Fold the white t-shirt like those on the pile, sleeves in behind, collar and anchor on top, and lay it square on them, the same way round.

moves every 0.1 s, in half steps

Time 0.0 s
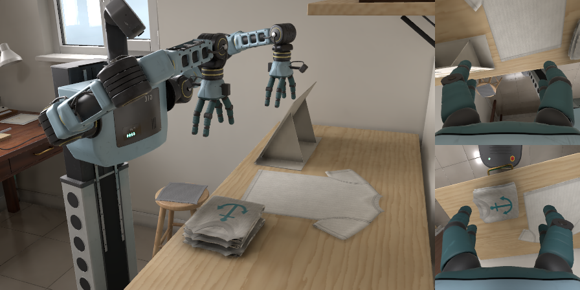C520 R499594545500600500555500583112t519434631i519566631m481566631r481434631e451551487 L557594617500600500445500417112t519566631i519434631m481434631r481566631e502556669

R497500499 L496498500
R496494500 L496492500
R496480500e501482502 L496478500e501480497
R496460500e501464502 L497460499e501462497
R497444499e501450502 L497446499e501448497
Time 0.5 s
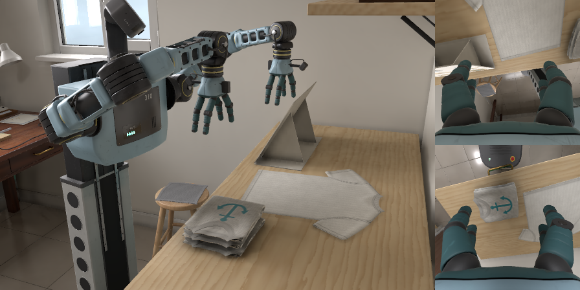C520 R499592545500600500555500583112t519434631i519566631m481566631r481434631e451548487 L557591617500600500445500417112t519566631i519434631m481434631r481566631e502554669

R497440499e501446502 L496440500e501444497
R497446499e503448501 L496446500e502446499
R496460500e502456499 L498460501e503456501
hold
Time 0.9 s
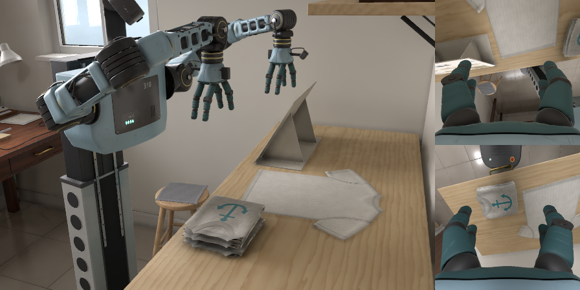C520 R499583545500600500555500583112t519434631i519566631m481566631r481434631e451540487 L557582617500600500445500417112t519566631i519434631m481434631r481566631e502545669

hold
L496496500
hold
hold
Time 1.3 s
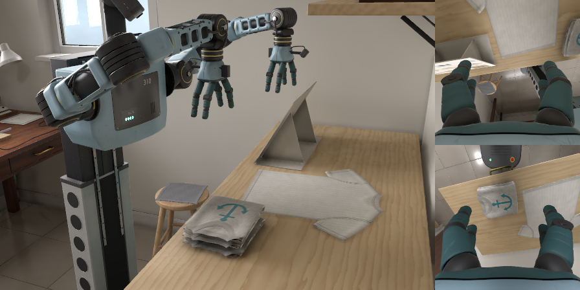C520 R499582545500600500555500583112t519434631i519566631m481566631r481434631e451538487 L557582617500600500445500417112t519566631i519434631m481434631r481566631e502544669

hold
hold
R498500501 B501500504
B503499511
B505498521
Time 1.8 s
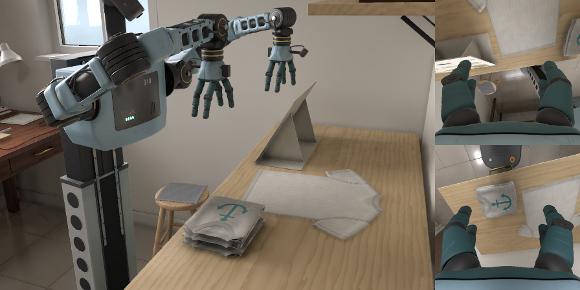C520 R500582546500600500554500584112t519434631i519566631m481566631r481434631e452538487 L556581619500600500446500416112t519566631i519434631m481434631r481566631e501544669

B507498530
B509498539
B510497548
B512497555
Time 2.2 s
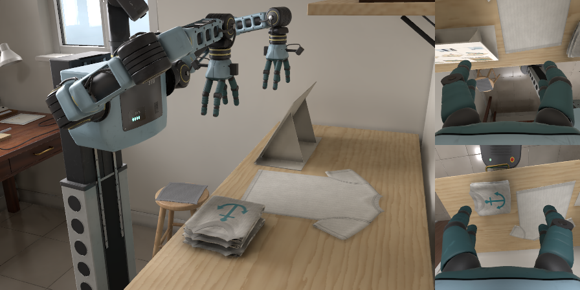C520 R505582552500600500545500589112t519434631i519566631m481566631r481434631e465538488 L554581631500600500455500411112t519566631i519434631m481434631r481566631e494544675

B514497562
B516496568
B517496573
B518496577
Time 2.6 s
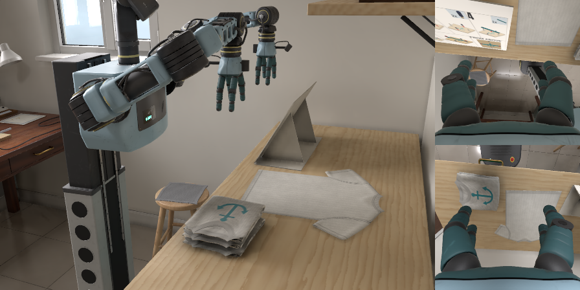C520 R513582565500600500527500596112t519434631i519566631m481566631r481434631e486538494 L546581651500600500473500404112t519566631i519434631m481434631r481566631e478544683

B518496581
B519495584
B519495585
R497498497 B519496586
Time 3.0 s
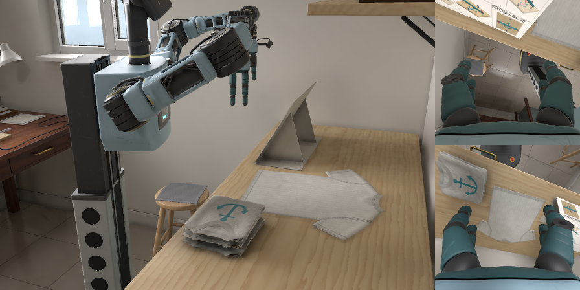C520 R519582582500600500503500600112t519434631i519566631m481566631r481434631e509538507 L530581674500600500497500400112t519566631i519434631m481434631r481566631e457544689

B519496585
B519496583
B519495580
B518496576
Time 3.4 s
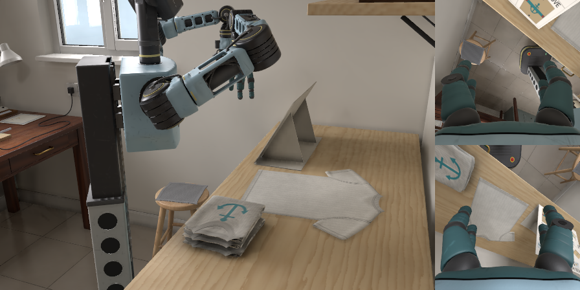C520 R521582601500600500479500598112t519434631i519566631m481566631r481434631e530538526 L510582693500600500521500402112t519566631i519434631m481434631r481566631e435544689

B516496572
B515497566
B513496560
B512497552
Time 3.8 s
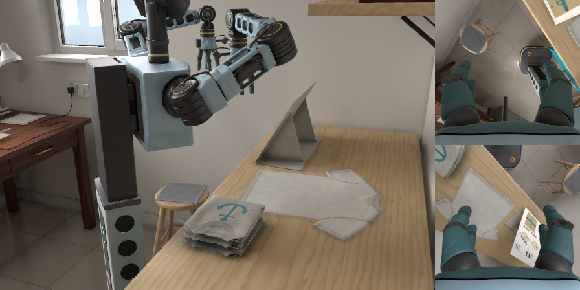C520 R519582616500600500460500592112t519434631i519566631m481566631r481434631e542538544 L490581704500600500540500408112t519566631i519434631m481434631r481566631e418544686

B510497545
B508498536
B506498528
B504499518
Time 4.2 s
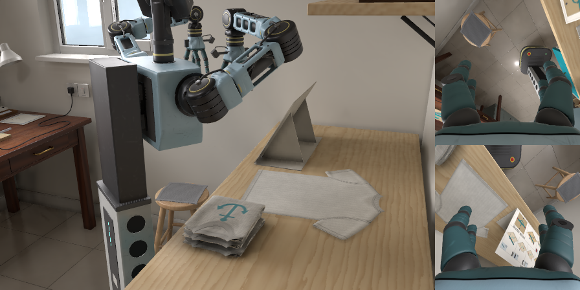C520 R517582624500600500450500587112t519434631i519566631m481566631r481434631e548538555 L478581708500600500550500413112t519566631i519434631m481434631r481566631e408544682

B502499509
hold
hold
hold
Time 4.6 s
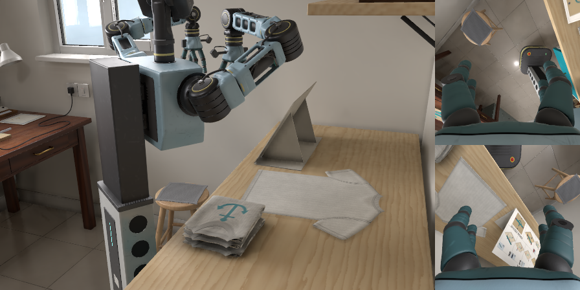C520 R517582625500600500449500586112t519434631i519566631m481566631r481434631e549538557 L477581708500600500551500414112t519566631i519434631m481434631r481566631e407544682

hold
R510502481500504500500t500502500i500498500m500498500r500502500 Lt500498500i500503500m500503500r500498500
R521506464500508500500t500512500i500488500m500488500r500512500 Lt500488500i500512500m500512500r500488500
R533508445500512500500 Lt500488500i500512500m500512500r500488500
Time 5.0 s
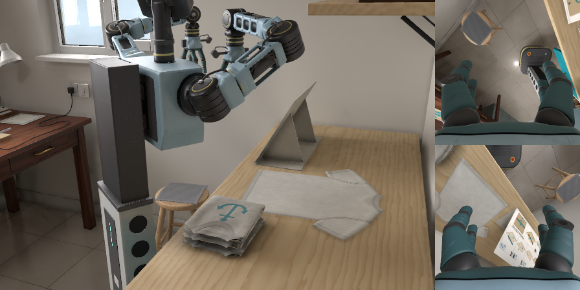C520 R518582623500600500450500587109t519438631i519563632m481563632r481437632e550539554 L477582709500600500551500414109t519563631i519437631m481437631r481563631e407544682

R538510436500512500500t500511500i500489500m500489500r500511500 Lt500489500i500511500m500511500r500489500
R540512431500514500500t500511499i500490499m500490499r500510499 Lt500489500i500511500m500511500r500489500
R544516430500516500500t500511500i500489500m500489500r500511500e529508429 Lt500489500i500511500m500511500r500489500
R547520427500518500500t500511500i500489500m500489500r500511500 Lt500489500i500511500m500511500r500489500
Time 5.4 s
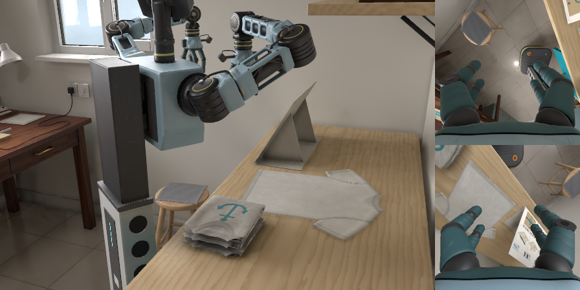C520 R525584613500600500457500590080t519453631i519549631m481549631r481451631e556540544 L477581708500600500551500414080t519547631i519451631m481451631r481549631e407544682

R549522421500518500500t500512500i500488500m500488500r500512500 Lt500489500i500511500m500511500r500489500
R552524416498518501500t500512500i500489500m500489500r500511500 Lt500489500i500511500m500511500r500489500
R555528413497520499500t500512500i500489500m500489500r500511500 Lt500489500i500511500m500511500r500489500
R557532412497522499500t500511500i500488500m500488500r500512500 Lt500488500i500511500m500511500r500489500
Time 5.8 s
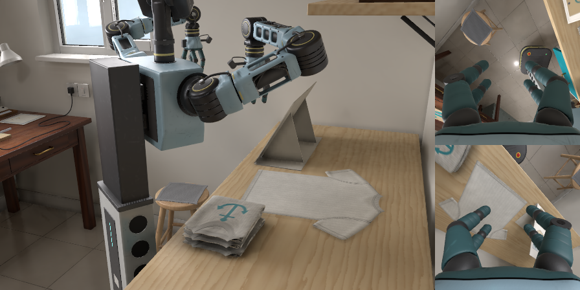C520 R533588600500600501467499594053t519467631i519536631m481536631r481464631e560544529 L477581708500600500551500414054t519534631i519464631m481464631r481537632e407544682

R558534410497522499500t500505500i500489500m500489500r500511500e507528401 Lt500495500i500511500m500511500r500488500
R560538409498522501500t500505500i500495500m500495500r500505500e502532397 Lt500494500i500505500m500505500r500495500
R561540406500522500500t500501499 Li500505500m500505500r500494500
R562544404500524500500t500507499i500492498m500492498r500508498 Lt500493498i500508498m500508498r500493498
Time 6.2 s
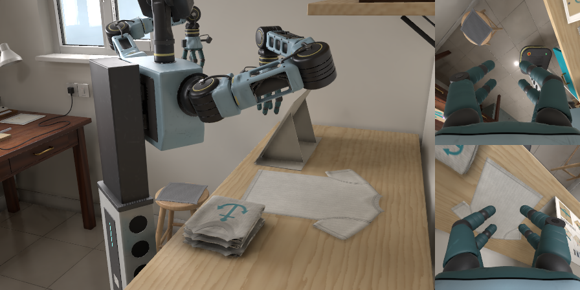C520 R543595586500600500479499598038t519474631i519528632m481528632r481472632e561549512 L477581708500600500551500414038t519526632i519472632m481472632r481528632e407544682

R564546403499524498500t500501500i500498500m500498500r500502500 Lt500499499i500502499m500502499r500498499
R564548403497524499500t500504499i500492498m500492498r500508498 Li500501500m500501500r500499500
R563550406497524499500t500498500i500501500m500501500r500499500 Lt500502501
R563550406498524501500
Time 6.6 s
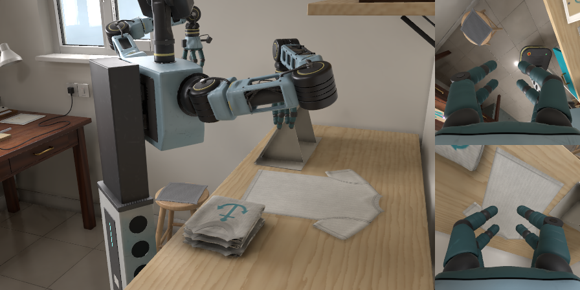C520 R554603570500600500493499600029t519477630i519522630m481522630r481478630e557558494 L477581708500600500551500414033t519525631i519475631m481475631r481525631e407544682

R563552408499524498500
R561552408499522498500t500499501
R560554411499522498500
R559556413497520499500
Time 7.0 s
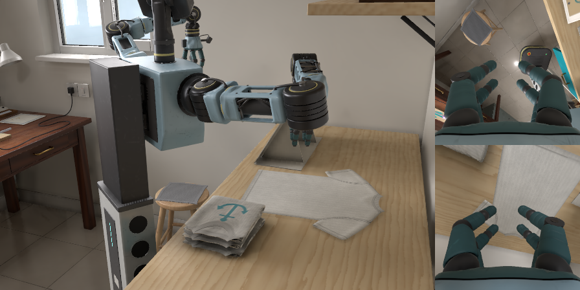C520 R564611555500600501506499600034t519475631i519525631m481525631r481475631e550565481 L477581708500600500551500414034t519525631i519475631m481475631r481525631e407544682

R558560416497520499500
R558562420497518499500
R555562424499518498500
R551564427499516498500
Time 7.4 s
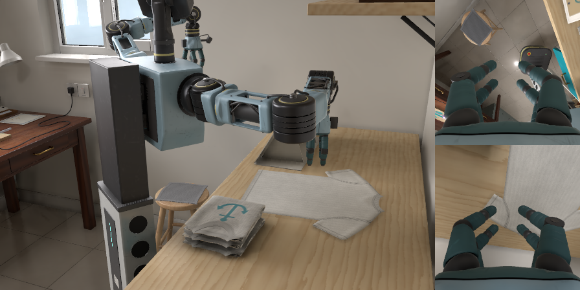C520 R574621542500600500517500599034t519475631i519525631m481525631r481475631e542570473 L477581708500600500551500414034t519525631i519475631m481475631r481525631e407544682

R548564430499516498500
R548562435499514498500
R546560440499514498500
R541558444499512498500
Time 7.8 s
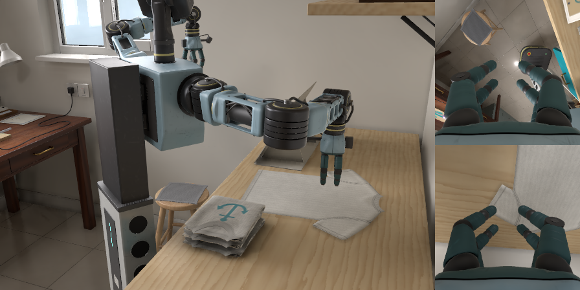C520 R582632532500600500525500597034t519475631i519525631m481525631r481475631e538572469 L477581708500600500551500414034t519525631i519475631m481475631r481525631e407544682

R536556448499512498500
R533550451499510498500
R529544459499510498500
R519530471
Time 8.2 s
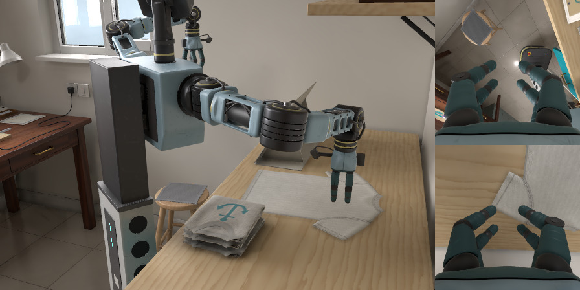C520 R588641524500600500531500595034t519475631i519525631m481525631r481475631e536573468 L477581708500600500551500414034t519525631i519475631m481475631r481525631e407544682

hold
R502504495
R499500498
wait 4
R497498499 L497498497
hold
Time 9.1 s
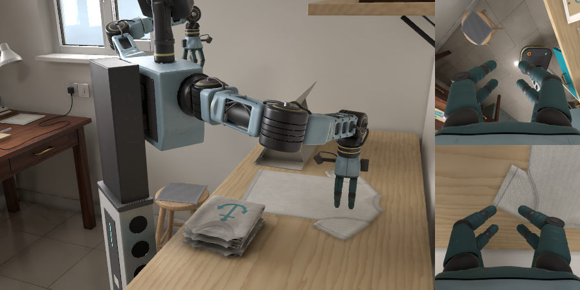C520 R590643522500600500533500595034t519475631i519525631m481525631r481475631e536573468 L477581708500600500551500414034t519525631i519475631m481475631r481525631e407544682

hold
hold
L497500499
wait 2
L496500500
L496508501497498499500
